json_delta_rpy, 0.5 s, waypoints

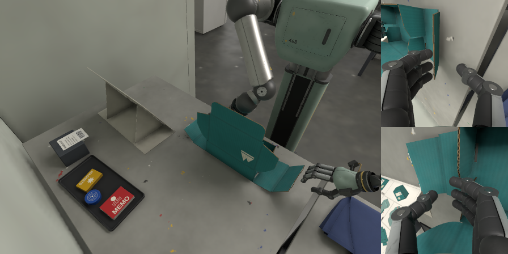R 525 -160 889, 6 -55 -84, 5 84 -54, 22, tips 0 -21 145, 23 17 146, 0 19 146, -23 20 147. L 522 275 888, 7 -69 -72, 2 73 -69, 40, tips 0 30 145, 23 -28 146, 0 -28 147, -23 -28 146. Base. Camera 1096 234 1583, -51 -48 -71, -66 75 -3

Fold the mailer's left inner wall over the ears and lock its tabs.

{"right": {"position": {"x": -0.9, "y": -1.3, "z": -8.9}, "rotation": {"roll": -0.5, "pitch": -0.7, "yaw": 0.2}, "grip": 0.18, "thumb": {"thumb_x": 0.0, "thumb_y": -0.4, "thumb_z": -0.2}, "index": {"index_x": 0.0, "index_y": 8.7, "index_z": 1.9}, "middle": {"middle_x": 0.0, "middle_y": -0.8, "middle_z": -0.1}, "ring": {"ring_x": 0.0, "ring_y": 19.2, "ring_z": 2.0}}, "left": {"position": {"x": 0.5, "y": -4.9, "z": -49.8}, "rotation": {"roll": -2.6, "pitch": -0.1, "yaw": 0.2}, "thumb": {"thumb_x": 0.0, "thumb_y": 0.6, "thumb_z": 0.1}, "index": {"index_x": 0.0, "index_y": -0.1, "index_z": -0.1}, "middle": {"middle_x": 0.0, "middle_y": -0.3, "middle_z": 0.1}, "ring": {"ring_x": 0.0, "ring_y": -0.5, "ring_z": 0.0}}, "base": {"forward": 0.0, "left": 0.1, "turn_left": 0.0}}
